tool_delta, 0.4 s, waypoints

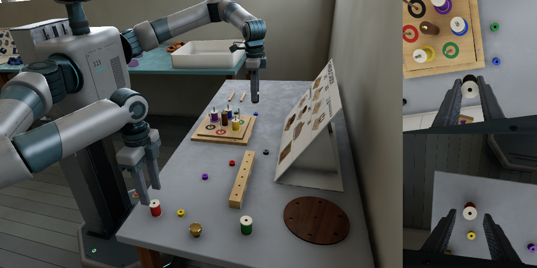R -188 503 575, 0 100 0, 33 0 94, 52. L 174 460 1060, 1 100 0, 32 -1 95, 28. Base. Camera 583, -5 50 86, 100 10 0

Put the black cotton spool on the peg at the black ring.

R500500500500500500500 L653410482501501500495 B500500500
